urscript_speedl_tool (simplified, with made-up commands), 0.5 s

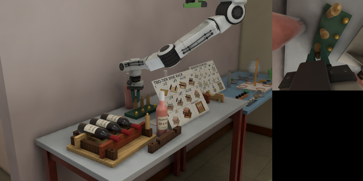R -16 532 1650, 0 100 -1, 98 0 -21, 21. Base. Camera 619, -1 27 96, 100 3 0

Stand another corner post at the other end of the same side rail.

speedl(in_tool([-0.075, -0.019, -0.123, 0.00, 0.00, 0.12]), a=5)
rq_move(254)
set_base([0.000, 0.000, 0.000])
